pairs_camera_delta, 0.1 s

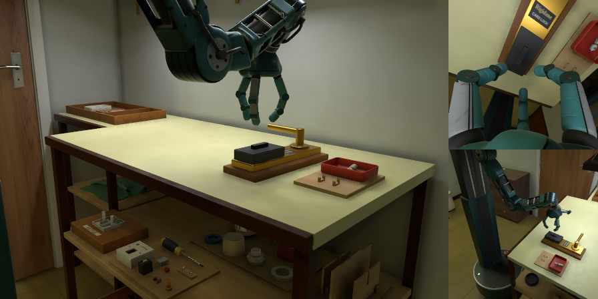R 83 -77 916, 1 97 24, 66 18 -73, 53, tips 0 -40 152, 26 15 152, -29 17 152. Base. Camera 288, 0 -97 -24

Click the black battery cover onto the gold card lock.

position x=-4 y=-26 z=-12 rotation rx=-0.3 ry=+0.0 rz=+0.2 grip=+35 thumb thumb_x=+0 thumb_y=-18 thumb_z=+0 index index_x=+19 index_y=+11 index_z=+0 middle middle_x=-16 middle_y=+9 middle_z=+0 | base forward=+0 left=+0 turn_left=+0.0
